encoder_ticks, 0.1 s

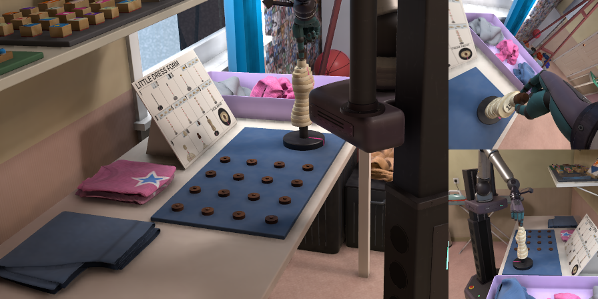R joints 10 28 11 107 115 -24 -96, 580 -52 303, 0 0 -100, 86 -50 0, 15, tips 14 25 125, 16 65 126, 7 44 73, -9 41 65, -21 41 59. Torso joints 792. Base. Camera -1131 863 783, 87 -33 -37, -38 -92 -7
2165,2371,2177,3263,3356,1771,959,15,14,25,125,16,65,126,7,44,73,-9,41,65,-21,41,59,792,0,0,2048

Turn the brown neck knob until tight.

2166,2371,2178,3262,3359,1769,956,18,17,22,125,15,68,126,7,44,72,-9,41,65,-21,41,59,792,0,0,2048
